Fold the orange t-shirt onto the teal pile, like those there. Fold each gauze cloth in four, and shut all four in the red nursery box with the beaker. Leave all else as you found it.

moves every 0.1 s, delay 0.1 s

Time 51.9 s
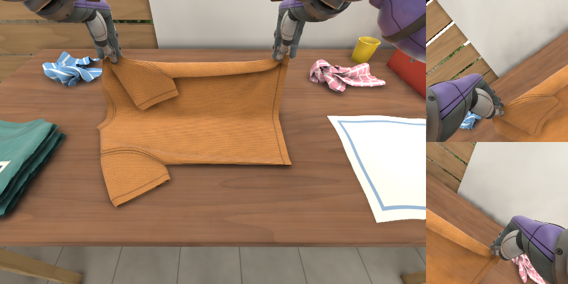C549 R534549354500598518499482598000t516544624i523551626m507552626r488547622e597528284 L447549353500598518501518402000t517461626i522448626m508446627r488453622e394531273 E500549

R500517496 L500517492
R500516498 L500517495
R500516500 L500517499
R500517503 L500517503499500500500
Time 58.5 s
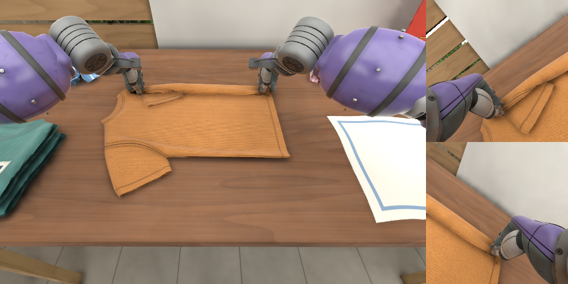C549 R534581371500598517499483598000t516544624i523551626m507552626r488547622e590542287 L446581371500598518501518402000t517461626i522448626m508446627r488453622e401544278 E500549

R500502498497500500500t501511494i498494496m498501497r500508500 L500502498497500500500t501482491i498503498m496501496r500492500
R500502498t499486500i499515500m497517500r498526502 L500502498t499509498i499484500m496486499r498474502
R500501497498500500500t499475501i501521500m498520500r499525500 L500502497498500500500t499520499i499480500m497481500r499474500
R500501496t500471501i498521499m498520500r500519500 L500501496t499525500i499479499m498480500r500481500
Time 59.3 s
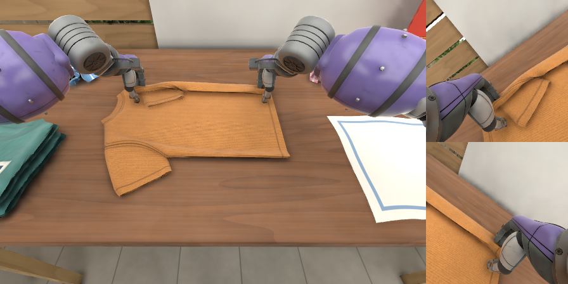C549 R534582369500599514499486599042t515518624i521576625m504575625r487575622e590542287 L446582368500599514501514401043t515482624i521422624m504425625r487425621e401544277 E500549

R500500496 L500500496i500503501
R501500496 L500500496t500495500i499500500r500503500
R501500496 L500499496t500491499i500502499m500502500
R500499496 L500499496t500491499r500504500
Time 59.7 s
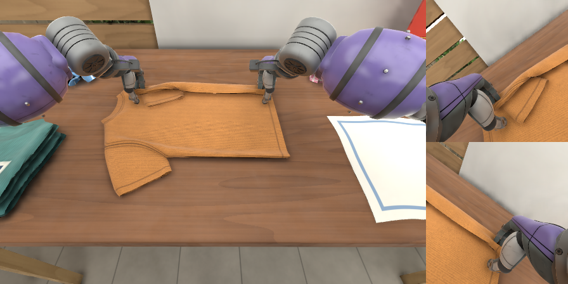C549 R534582368500599514499486599040t515519624i521574625m504575626r487575621e591542286 L446582367500599514501514401040t515480624i521425625m504426625r487426621e400544277 E500549

R499499496 L500499496t500495499i500502500
Lt500507501i500500501m500499501r500497500
R500500499 L500500499
hold
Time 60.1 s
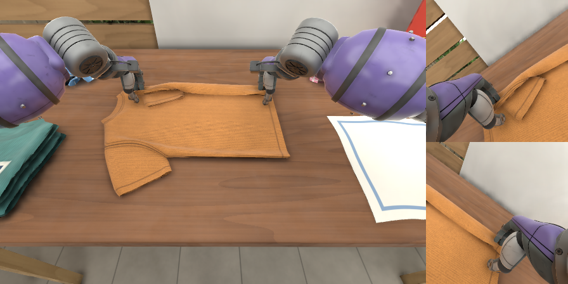C549 R534582366500599514499486599040t515519624i521574625m504575626r487575621e592542285 L446581365500599514501514401034t515476624i521426625m504427625r487428621e399544276 E500549

Lm500499500
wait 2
R500496500499500500500 L500496500
R500492499 L500492499499500500500e499492501
R500487498498500500500 L500487497498500500500
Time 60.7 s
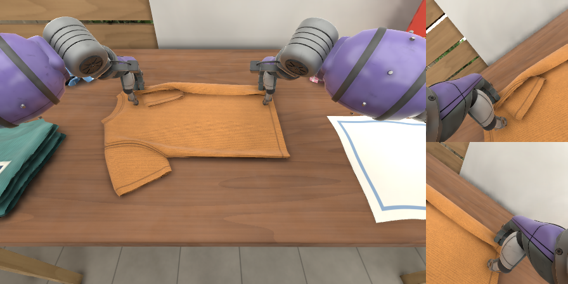C549 R534581366500599513499487599040t515519624i521574625m504575626r487575621e592542285 L446581365500599514501514401040t515481625i521426626m504426626r487425621e399544276 E500549

R500484496497500500500 L499484496497500500500
R500483494496500500500 L500483494496500500500
R500484491497500500500 L500484492496500500500
R500486488497500500500 L501486488497500500500
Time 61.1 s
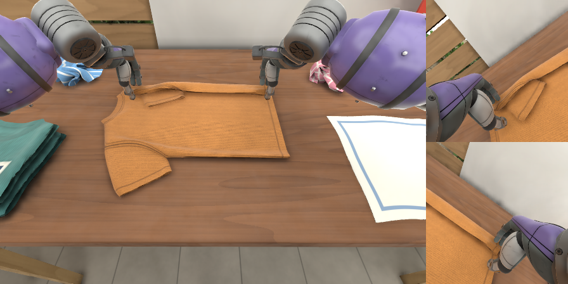C549 R534575364500600510499490600040t515519624i521574625m504575626r487575621e592539286 L446575363500600510501510400040t515481625i521426626m504425626r487425621e399540276 E500549

R500487487497500500500 L501487486498500500500
R500490488 L501490488498500500500
R500494491498500500500 L501494491
R500497495 L501497495
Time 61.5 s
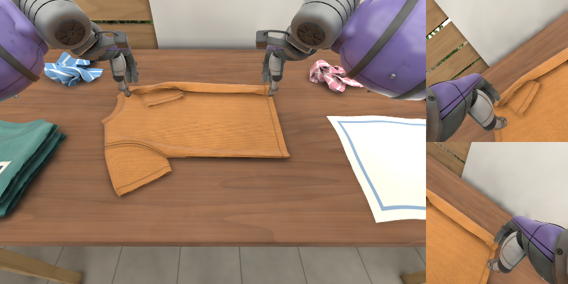C549 R534570359500600506499494600040t515519624i521574625m504575626r487575621e594536286 L447570358500600506501506400040t515481625i521426626m504425626r487425621e397538276 E500549

L500499498499500500500
hold
hold
R500500503t500502500i500498500m500497500r500497500 L502500502t500496500i500504500m500503500r500502500
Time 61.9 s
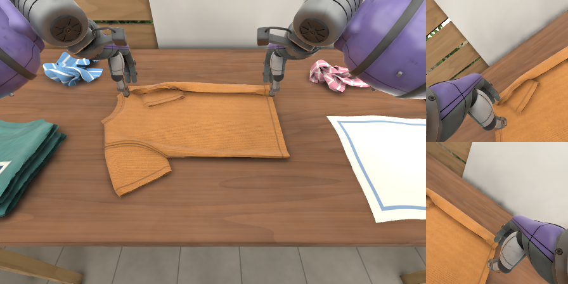C549 R534569358500600505499495600040t515519624i521574625m504575626r487575621e594536285 L447569357500600505501505400040t515481625i521426626m504425626r487425621e397537275 E500549

R500500507t500504500i500496500m500495500r500495500 L505500503t500494500i500506500m500506500r500505500
R500501512499500500500i500496500m500495499 L508501504499500500500
R501503515498500500500t500504500i500496500r500497500 L509503505498500500500t500495499i500503499m500502499r500504500
R500504516498500500500t500501500i500499500m500499500 L509504506498500500500t501489498i500506499m500503499
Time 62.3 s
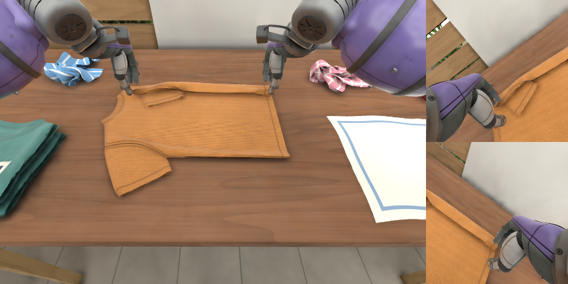C549 R534569361500600505499495600033t515522624i521571625m504570625r487570621e593536286 L449569358500600505501505400030t515476625i521431626m504430626r487429621e398538277 E500549

R500504515t501511498i500494499m500497500 L509504506498500500500t499500500i500499500m500501500
R501504513499500500500t500499500i500501500m500501500 L509504506t500502500i500499500
R501505512499500500500t501508498i500495499m500498499 L509505505499500500500t499505501
R500506512499500500500t499497501i500501501m499500500 L507506505499500500500i500499500
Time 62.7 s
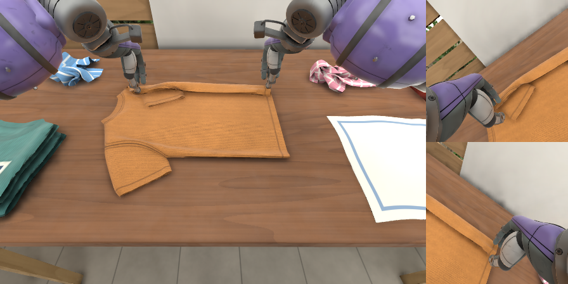C549 R534571367500600502499498600023t516529623i521567625m504568625r487569621e589536289 L452571360500600502501502400025t515472624i521433625m504432625r487431621e402538280 E500549

R499507511499500500500m500500501 L507507505
R500507510 L507507505499500500500
R500507508i500501500 L507507504
R500508507t500499500 L506507504
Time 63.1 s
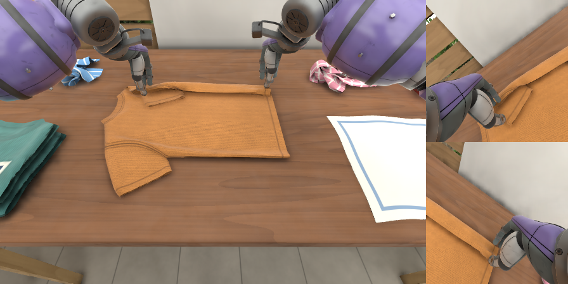C549 R534574371500600500499500600027t515526624i521568626m504569625r487569621e585536291 L455574362500600500501500400028t515475624i521432625m504432625r487431621e405539282 E500549

R500509506 L505508504
R500509506 L505510504
R500510505 L505511503
R500512504 L504512503e503502502
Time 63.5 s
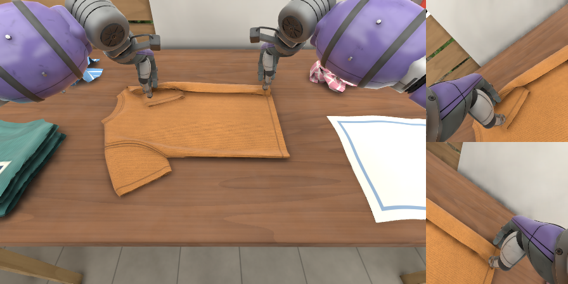C549 R534577374500600500499500600028t515526624i521568625m504569626r487569621e583537292 L458577364500600500501500400028t515475624i521432625m504432625r487431621e408541284 E500549

R500513503 L503512503
R501511502 L502511503
R500507502500500500500 L502508502
R500504501
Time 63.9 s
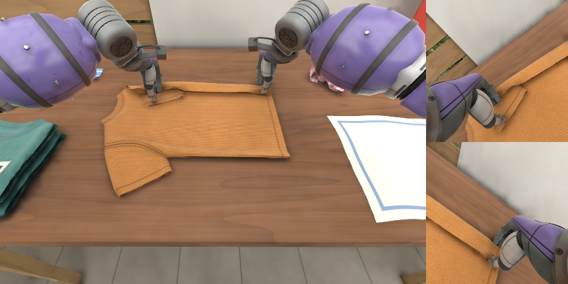C549 R534581375500600500499500600028t515525624i521568625m504569626r487569621e582540292 L459581365500600500501500400028t515475624i521432625m504432625r487431621e409542284 E500549

hold
Lm500499500
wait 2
L500501500t500494500i500504500m500504500r500504500
hold
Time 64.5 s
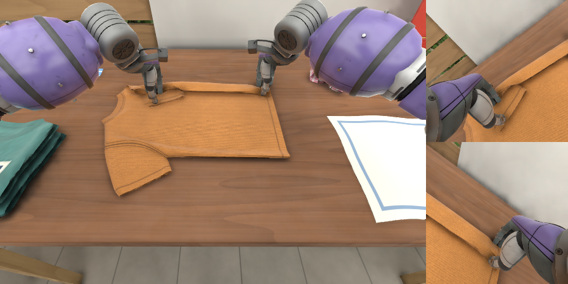C549 R534583376500600500499500600028t515525624i521568625m504569626r487569621e582540292 L459582365500600500501500400028t515475625i521432625m504432625r487431621e409542285 E500549

Rt500500501 Li500504500m500504500r500504500
Lt500495500i500505500m500505500r500504500
Lt500495500r500504500
Lt500495500i500505500m500505500r500504500
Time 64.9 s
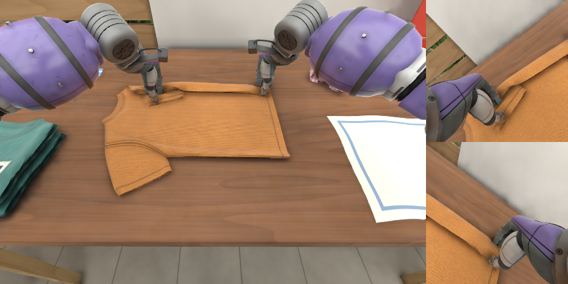C549 R534583376500600500499500600028t515526625i521568625m504569626r487569621e582540292 L459583365500600500501500400016t515468625i521437625m504437625r487437621e409542285 E500549

Lt500494500i500505500m500505500r500505500
Lt500494500i500505500m500505500
Lt500494500i500506500m500505500r500505500
Rt500499499 Lt500494500i500506500m500505500r500505500
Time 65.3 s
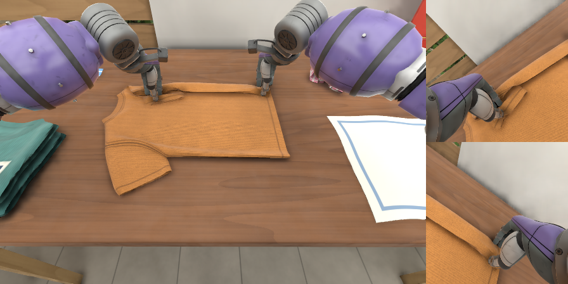C549 R534583376500600500499500600028t515526625i521568625m504569626r487569621e582540292 L459583365500600500501500400005t515462625i521442626m504443625r487442621e409542285 E500549

Lt500493499i500507499m500505500r500505500
Lt500493499i500507499m500505500r500505500
Lt500493499i500507499m500505500r500505500
Lt500498499i500507498m500506499r500505500
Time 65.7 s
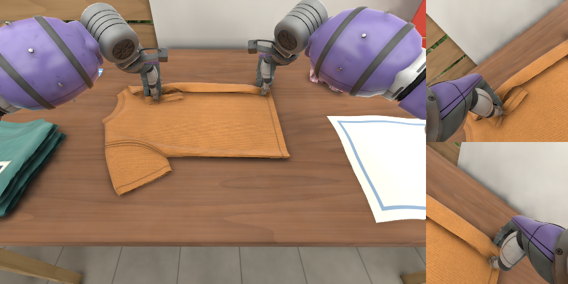C549 R534583376500600500499500600028t515525624i521568625m504569626r487569621e582540292 L459582365500600500501500400000t515459626i521446626m504448626r487448622e409542285 E500549

Lt502482493i499511495m500506497r500504500
Lt504463484i497521491m501511494
Lt507450473i496526486m502513492
hold
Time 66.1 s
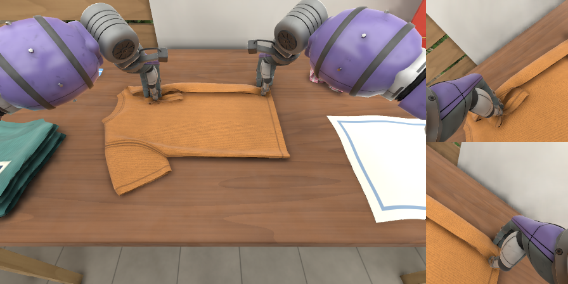C549 R534583376500600500499500600028t515525624i521568625m504569626r487569621e582540292 L459583365500600500501500400000t513459625i522451625m503450626r487452622e409542285 E500549

Lm503515492
Rt501500501 Lt508463477
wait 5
Rt500499500
hold
hold
hold
hold
Rt500500499 L500498499
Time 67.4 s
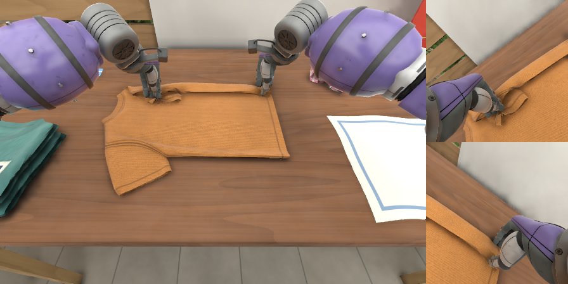C549 R534583376500600500499500600028t515525625i521568625m504569626r487569621e582540292 L459583365500600500501500400000t512449623i521455624m503452625r487453622e409542285 E500549

L500495498
L500492497
L500491496
L500490494
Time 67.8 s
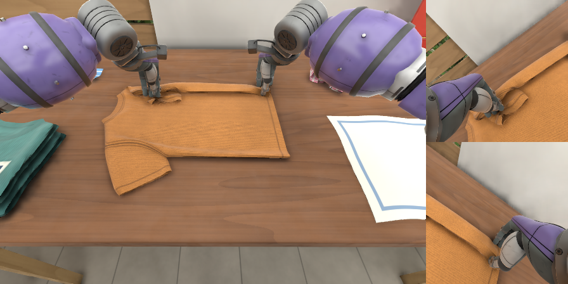C549 R534583375500600500499500600028t515525624i521568625m504569626r487569621e582540292 L459580364500600500501500400000t513449623i521455624m503452625r487453622e409542284 E500549

L500491493
Rt499500501 L499493492
L500494491
L500495492
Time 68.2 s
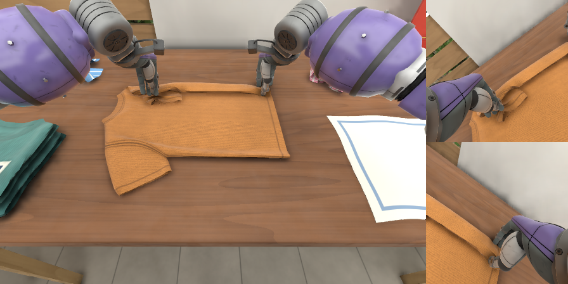C549 R534583375500600500499500600028t515525624i521568625m504569626r487569621e582540292 L459577361500600500501500400000t513449623i521454624m503452625r487453622e407541283 E500549

L500497494t502508501i500495501m501498500r500496500
hold
L500500499m501498500
Lt503490495i500506498m501504498
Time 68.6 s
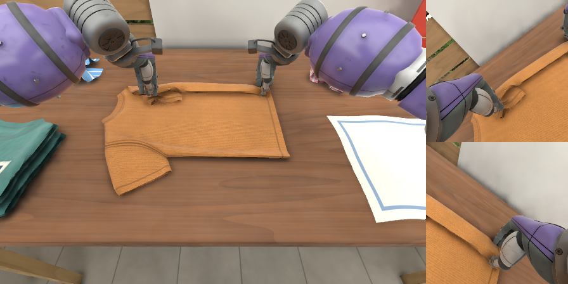C549 R534583376500600500499500600028t515525625i521568625m504569626r487569621e582540292 L459576359500600500501500400000t513450622i521453624m503450625r487450621e406540283 E500549

Lt503486492i500508497m500505497
Lt501494497i500502500m500502499
L500501498t499505501i500496502m500499501
L500501495t499507501i500494502
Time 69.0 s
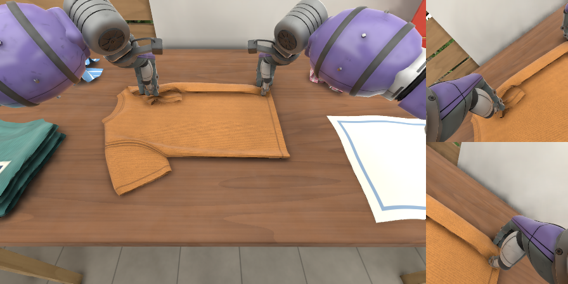C549 R534583375500600500499500600028t515525625i521568625m504569626r487569621e582540292 L459576359500600500501500400000t514449621i524455624m502451625r487449622e406540283 E500549

Rt500500499 L499501492t499506501
L499501489t499504501
L499501488t499503500i502497501
L499502488t498503500i502496501m499498501
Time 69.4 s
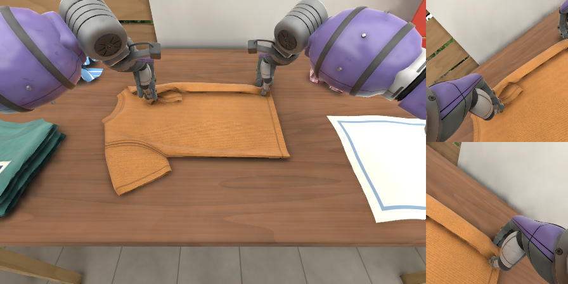C549 R534583375500600500499500600028t515525624i521568625m504569626r487569621e582540292 L459576356500600500501500400000t513452621i523454624m503451625r487449622e404541281 E500549

L500503489
L500503489e494498495
L499503489i502495502
Rt501500501 L499504489t498503500
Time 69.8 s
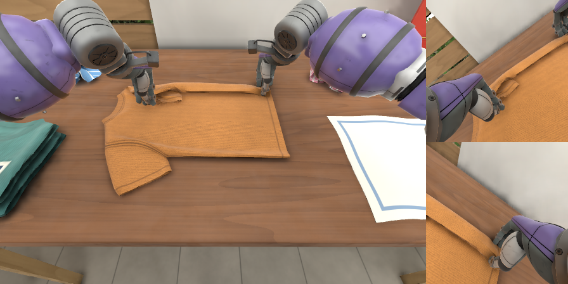C549 R534583376500600500499500600028t515525624i521568625m504569626r487569621e582540292 L459578351500600500501500400000t513452620i523454624m502451625r487449622e401541279 E500549

Rt500500501 L500506489t497503500i503494502
L500505490
L500504492
L500503494
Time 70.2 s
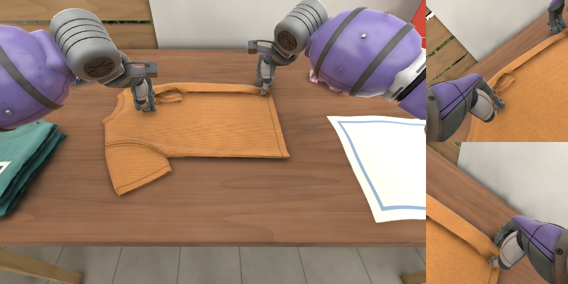C549 R534583376500600500499500600028t515525625i521568625m504569626r487569621e582540292 L459579347500600500501500400000t513453620i525450626m502451625r487449622e399542277 E500549

Li500499500
hold
hold
L501498502t497504501i501496501m500497501r500498500
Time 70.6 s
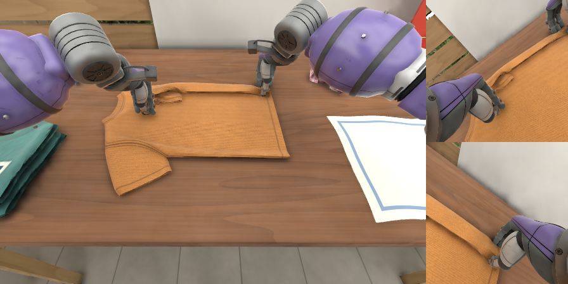C549 R534583376500600500499500600028t515525625i521568625m504569626r487569621e582540292 L459580345500600500501500400000t512454620i525452625m502449626r487449622e398542276 E500549

L502496504t498513502i502489503m499490502r500491501
L503493507t498522502i501478503m499484501r500487500
L504492509t500522502i501480502m499485501r500483500
Rt500499499 L505491511t502514501i498484500m501487499
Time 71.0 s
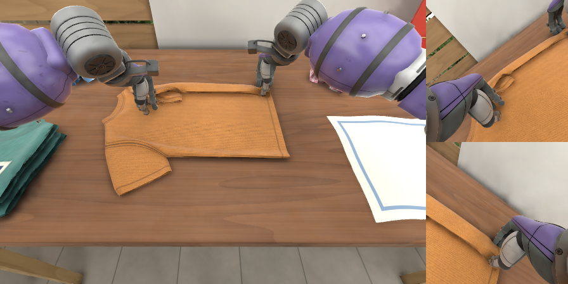C549 R534583376500600500499500600028t515525625i521568625m504569626r487569621e582540292 L460578347500600500501500400016t510469622i526439628m501437627r487439622e399542277 E500549

L505492511i499490499r500492500
L505494511t502502500i498495498m502497498
L505496511t502500501i498500498
L505497512
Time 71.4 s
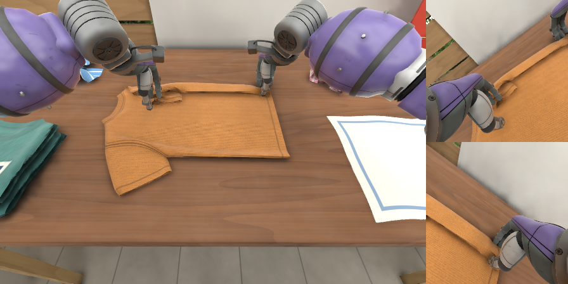C549 R534583376500600500499500600029t515525624i521568625m504569626r487569621e582540292 L462575352500600500501500400036t512479623i524427627m503428626r487429622e403540280 E500549

Rt500502500i500498499m500498499r500495500 L505498513t502499501
Rt501506499i500496499m500497499r500493500 L504500514i499500500
Rt501508499i500495499m500497499 L504501514
Rt501507499 L504501514m501500500
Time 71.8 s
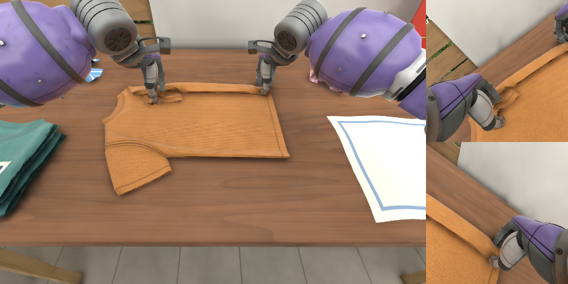C549 R534583376500600500499500600023t515528623i521566625m504567625r487564621e582540292 L463575357500600500501500400035t514478624i522428626m503428626r487428622e407540283 E500549

Rm500498500 L504501515t501499501
Rt499500500r500498500 L504502514e510498507
Rt499498500 L504503513e509498506
Rt499497501i500500501r500498500 L503503510e507498505
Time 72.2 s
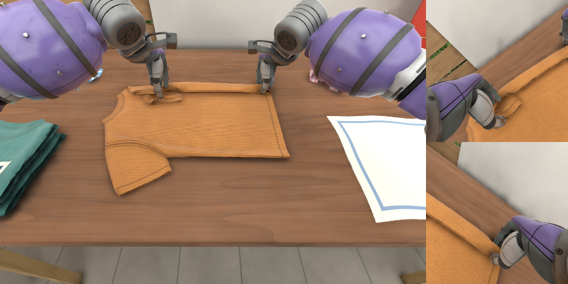C549 R534583376500600500499500600017t516532623i521563624m504565625r487562621e582540292 L465576363500600500501500400034t515478625i522428626m504428626r487428622e411540286 E500549

Rt500497501 L502503509
Ri500501500 L501506507
Rr500499500 L502509505
Rm500499500 L501513504
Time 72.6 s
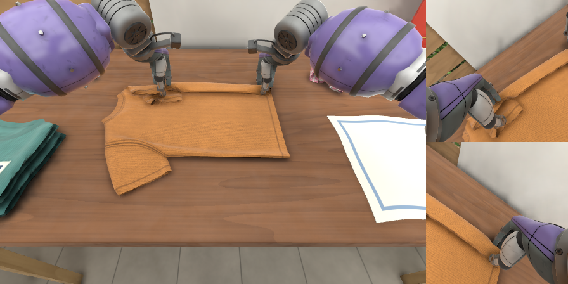C549 R534583375500600500499500600019t515529624i521563625m504564625r487560621e582540292 L466577366500600500501500400034t515477625i522428626m504428626r487428622e414539288 E500549

L501514503
Ri500500501 L500512502
L500509501
Rt500499500 L500506500
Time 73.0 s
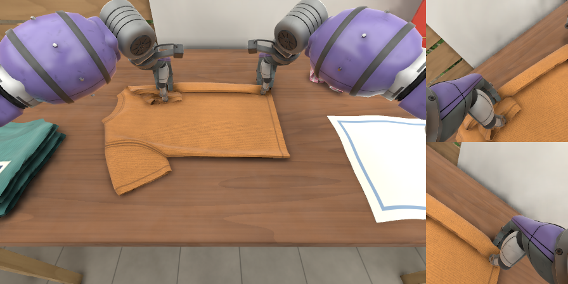C549 R534583375500600500499500600020t515529624i521564625m504564625r487559621e582540292 L466582368500600500501500400034t515477625i522429626m504428625r487428622e415542288 E500549

Rr500499500 L500504500i499500499
hold
Lt500501499
hold
Lt501500499
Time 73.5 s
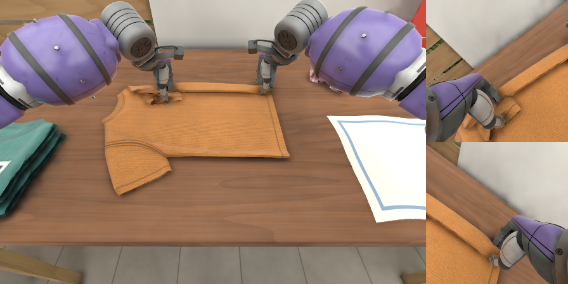C549 R534583376500600500499500600020t515529624i521564625m504564625r487559621e582540292 L466582368500600501501501400033t515478625i521429625m504429625r487428622e415542288 E500549

Lt501497500i500501501m500502501r500503500
Lt500496501i500503501m500504501r500505500
Lr500505500
Lt500496500i500505500m500505500r500506500
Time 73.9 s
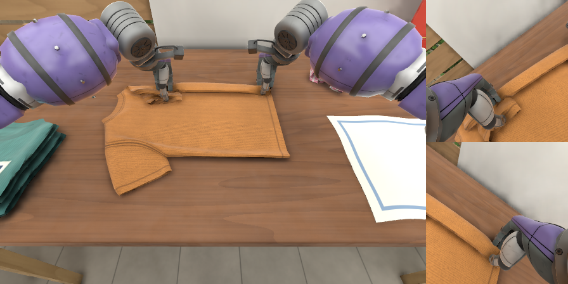C549 R534583376500600500499500600020t515529624i521564625m504564625r487559621e582540292 L466582368500600501501501400029t515476625i521431626m504431625r487432622e415542288 E500549

Lt500494500i500506500m500505500r500506500
Lt500494500i500506500m500505500r500506500
Lt500495500i500506500m500505500r501506500
Lt500494499i500506499m500505500r501506500
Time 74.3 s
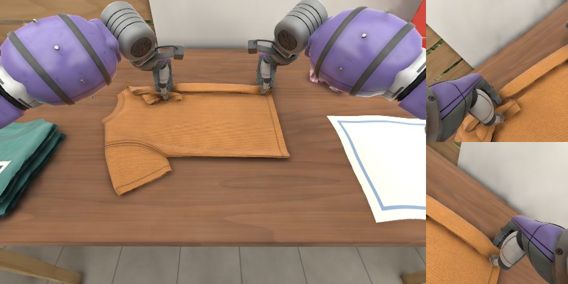C549 R534583376500600500499500600020t515529624i521564625m504564625r487559621e582540292 L466582368500600501501501400019t515471625i521437626m504437625r487438622e415542288 E500549

Lt500494499i500507499m500505500r500506500
Lt500494500i500506500m500505501r500506500
Lm500504500r500506500
Lt500495500i500505500m500505500r500506499
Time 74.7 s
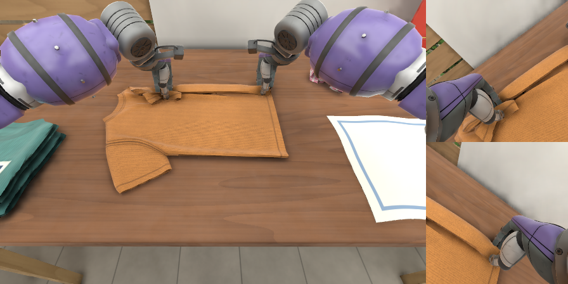C549 R534583376500600500499500600020t515529624i521564625m504564625r487559621e582540292 L466582368500600501501501400008t515466625i521442626m504443625r487445622e415542288 E500549

Lt500493499i500507499m500505500r500506499
Lt500492499i500507499m500505500r500505500
Lt500492499i500507499m500506500
Lt500497499i500507498m500501499r500502500
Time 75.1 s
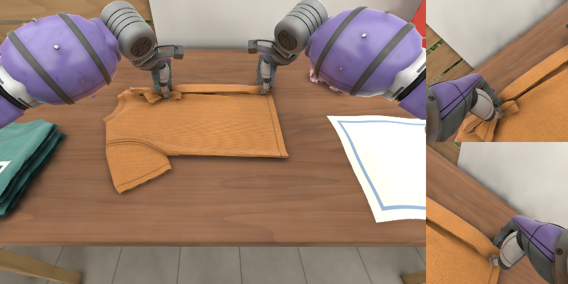C549 R534583376500600500499500600020t515529624i521564625m504564625r487559621e582540292 L466582368500600501501501400002t515464626i521447626m504447626r487452622e415542288 E500549

Lt500490497i499506498m500503499
Lt501484495i499508497m500504498
Lt502479493i499510496m501506498
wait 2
Lm500505498
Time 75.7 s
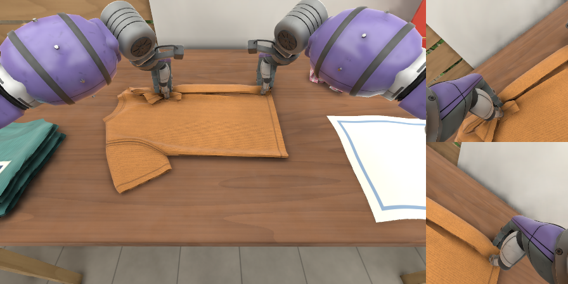C549 R534583376500600500499500600020t515529624i521564625m504564625r487559621e582540292 L466582368500600501501501400000t515463625i522449626m505449625r487453622e415542288 E500549

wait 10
L500502499
L500499499
L500496499
L500492498
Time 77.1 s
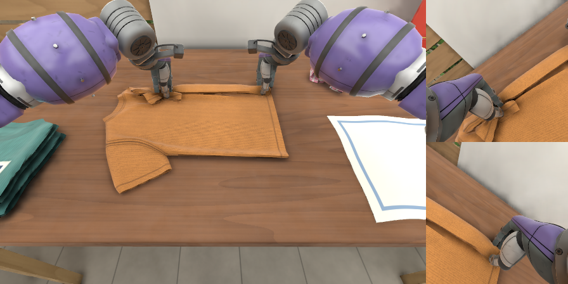C549 R534583375500600500499500600020t515529624i521564625m504564625r487559621e582540292 L466582368500600500501500400000t515463625i522449626m504449626r487453622e415542288 E500549

L500489498
L499489497
L499490496
L500490495
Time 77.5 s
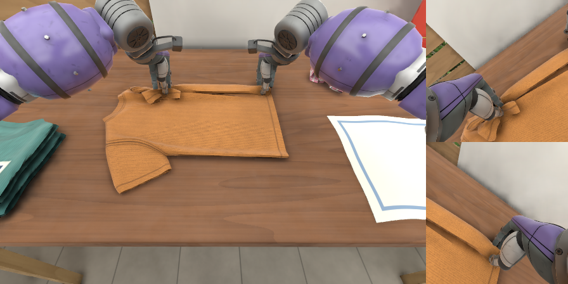C549 R534583375500600500499500600020t515528624i521564625m504564625r487559621e582540292 L466578367500600500501500400000t515462625i522449626m504449626r487453622e414541288 E500549

L500491496
L500494497
hold
hold
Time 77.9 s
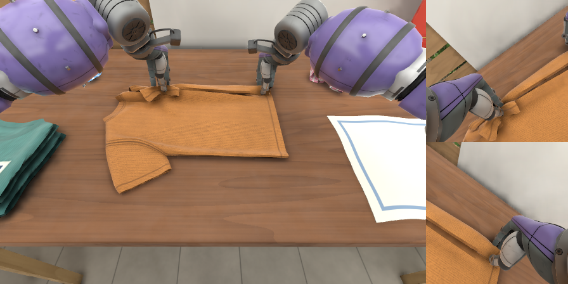C549 R534583375500600500499500600020t515528624i521564625m504564625r487559621e582540292 L466575365500600500501500400000t515462625i522449626m504449626r487453622e413539288 E500549

L500499500
hold
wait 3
L500502501
L500505502
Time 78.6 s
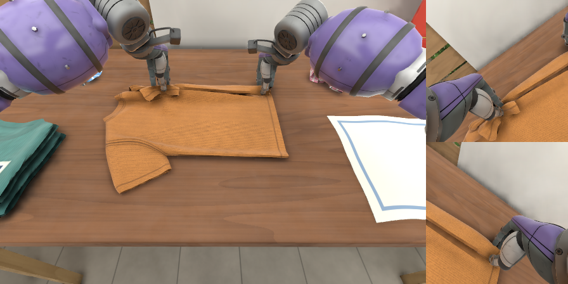C549 R534583375500600500499500600020t515528624i521564625m504564625r487559621e582540292 L466574365500600500501500400000t515462625i522449626m504449626r487453622e413539288 E500549

L500508504
L500509505
L500509505
L500510504
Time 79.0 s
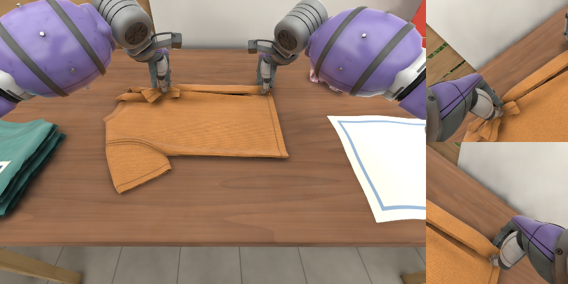C549 R534583375500600500499500600020t515528624i521564625m504564625r487559621e582540292 L466577367500600500501500400000t515462625i522449626m504449626r487453622e414540288 E500549

L500511503
L500510503e501501500
L500509502
L500506501
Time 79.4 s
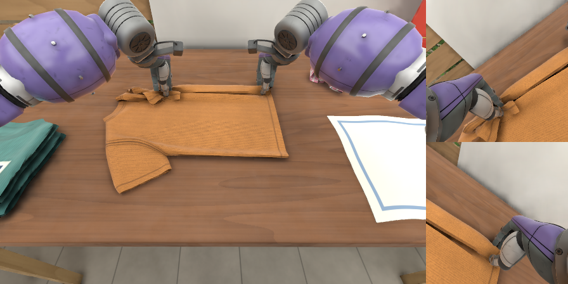C549 R534583375500600500499500600020t515528624i521564625m504564625r487559621e582540292 L466581368500600500501500400000t515462625i522449626m504449626r487453622e415542288 E500549

L500505500
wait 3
Li498509497m500504498r500499500
Lt501492497i498501499m500497499r499492501
Lt500508499i499487500m500487500r499479502
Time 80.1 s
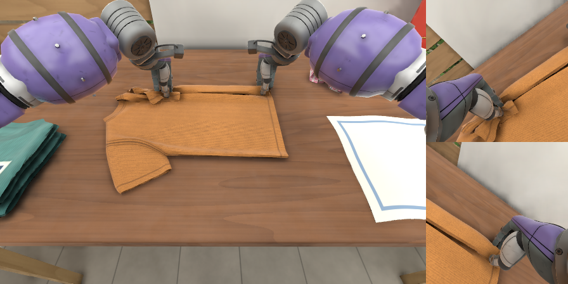C549 R534583376500600500499500600020t515528624i521564625m504564625r487559621e582540292 L466582369500600500501500400000t515462625i522449626m504449626r487453622e415542289 E500549

Lt501518500i499479501m500482500r500472501
Lt501521500i500478500m500484500r500480500
Lt500520499i500480497m500482499r501490498
Lt500513498i500485496m501486499
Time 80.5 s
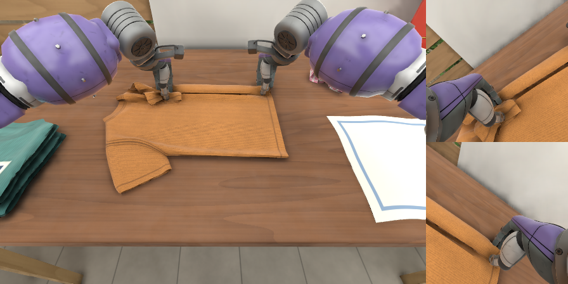C549 R534583376500600500499500600020t515528624i521564625m504564625r487559621e582540292 L466583368500600500501500400020t515471625i521436626m504435625r487431623e415542288 E500549

Li500489497
Li500494499m500494500
Lt500492501i500501502m500499501r500501500
Lt501484500i500508502m500504501
